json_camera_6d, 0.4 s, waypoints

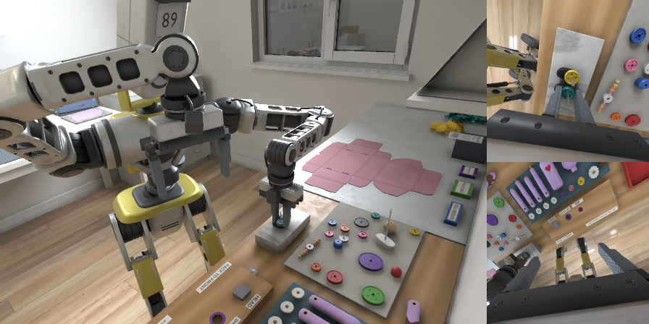R -85 31 535, 6 89 45, -85 28 -45, 110. L 105 163 852, 6 89 45, 77 25 -59, 24. Base. Camera 1369, -6 -89 -45
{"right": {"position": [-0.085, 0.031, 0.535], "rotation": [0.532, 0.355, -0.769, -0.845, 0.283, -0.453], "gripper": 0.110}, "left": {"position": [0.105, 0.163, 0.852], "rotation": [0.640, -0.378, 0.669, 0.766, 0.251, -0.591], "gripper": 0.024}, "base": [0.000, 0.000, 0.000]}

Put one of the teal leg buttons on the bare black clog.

{"right": {"position": [-0.085, 0.031, 0.535], "rotation": [0.532, 0.355, -0.769, -0.845, 0.283, -0.454], "gripper": 0.110}, "left": {"position": [0.105, 0.163, 0.852], "rotation": [0.640, -0.378, 0.668, 0.766, 0.253, -0.591], "gripper": 0.034}, "base": [0.000, 0.000, 0.000]}
